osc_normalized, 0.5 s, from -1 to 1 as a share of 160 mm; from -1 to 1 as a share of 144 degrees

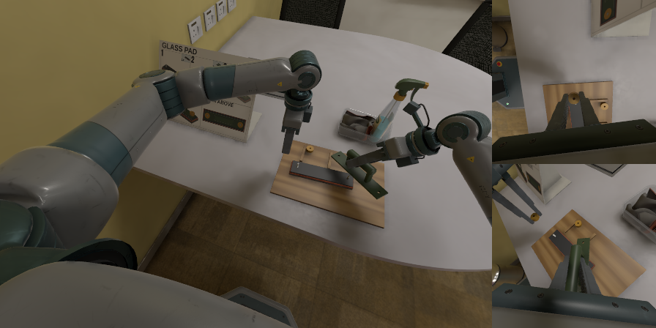R 630 -129 118, 13 52 -85, 65 -69 -32, 24. L 620 82 120, 0 0 -100, 99 11 0, 26. Base. Head 22 53. Camera 125 27 661, 56 22 -80, 37 -93 0

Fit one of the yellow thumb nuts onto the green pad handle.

[-0.032, 0.330, -0.027, 0.048, 0.011, 0.227, 0.78, 0.000, 0.000, 0.000, 0.000, 0.000, 0.000, 1.00, 0.000, 0.000, 0.000, 0.000, 0.000]
